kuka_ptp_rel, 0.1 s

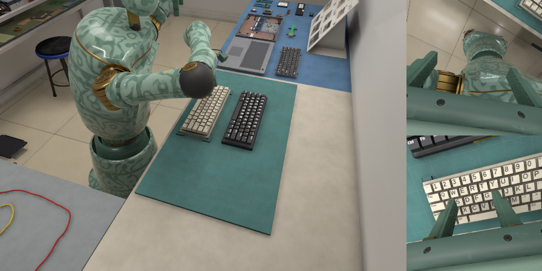R joints 133 24 -91 125 -118 112 -100, 447 -65 85, 26 -6 -96, -27 -96 -1, 55. L joints 156 43 -69 118 -89 146 -144, 301 176 292, 0 0 -100, 0 -100 0, 110. Torso joints 130. Base. Camera 479 -936 697, -5 71 -70, 100 7 0

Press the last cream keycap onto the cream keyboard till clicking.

R: PTP_REL {A1 2.30, A2 2.63, A3 1.71, A4 1.67, A5 2.54, A6 1.57, A7 -1.46}
L: PTP_REL {A1 -0.04, A2 0.06, A3 0.00, A4 0.05, A5 -0.01, A6 -0.01, A7 -0.02}
